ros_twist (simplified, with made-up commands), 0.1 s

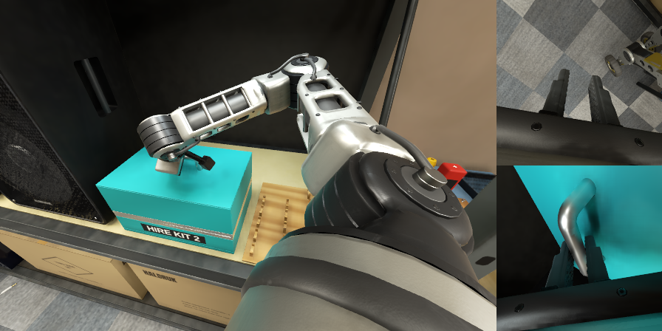R 479 -350 1046, 54 -50 -67, -22 69 -69, 16. L 262 421 1051, 19 -18 -97, -69 -73 0, 26. Base. Head -58 37. Camera 85 -74 1342, 42 -68 -59, -85 -53 0

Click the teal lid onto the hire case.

right_twist: {linear: {x: -0.001, y: -0.001, z: 0.050}, angular: {x: 0.00, y: 0.00, z: 0.00}}
right_gripper: {position: 0.000}
left_twist: {linear: {x: 0.000, y: 0.000, z: 0.000}, angular: {x: 0.00, y: 0.00, z: 0.00}}
left_gripper: {position: 0.026}
cmd_vel: {linear: {x: 0.000, y: 0.000}, angular: {z: 0.00}}
head: {pan: 0.00, tilt: 0.00}
